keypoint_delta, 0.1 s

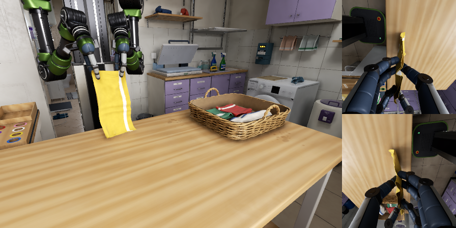R -309 116 745, 20 98 4, -52 7 85, 0, tips 0 -5 147, 12 6 147, -12 6 148. L -222 116 798, -10 98 -14, 52 -7 -85, 0, tips 0 5 147, 12 -8 148, -12 -6 147. Base. Camera 1263, 0 36 93, 100 0 0

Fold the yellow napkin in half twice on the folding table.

R508476488493503507488500515t500519490i500487494m500485493 L508477488493502511493500511t500481489i500517492m500513494 B500500500
